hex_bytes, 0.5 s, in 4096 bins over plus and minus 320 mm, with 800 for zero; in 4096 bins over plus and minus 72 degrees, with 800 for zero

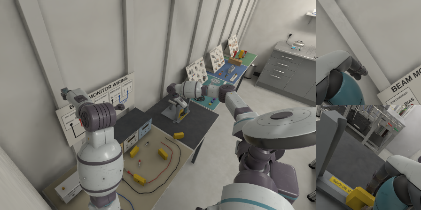R 298 1048 1172, -2 100 -4, 82 0 -57, 19, tips 22 36 153, 29 77 154, 6 76 154. L -293 504 542, -39 85 36, 63 53 -57, 119, tips 21 14 152, 30 -130 154, 6 -130 154. Base. Camera 1113, 5 64 77, 100 -9 0

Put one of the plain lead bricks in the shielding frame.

8018037A8800800800C7F7FD7B880380083680780082E807800800800800800800000800800800800800800800800800800800800
